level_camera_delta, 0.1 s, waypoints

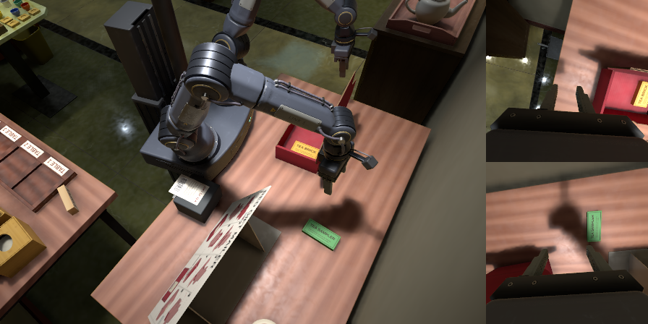R 212 775 450, 13 99 -6, -58 3 -81, 76. L 327 793 933, 16 99 -7, -41 0 -91, 36. Base. Camera 955, -6 83 56, 100 7 0

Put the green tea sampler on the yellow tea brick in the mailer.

R493526477500500500500 L500500500500500499500 B501500500
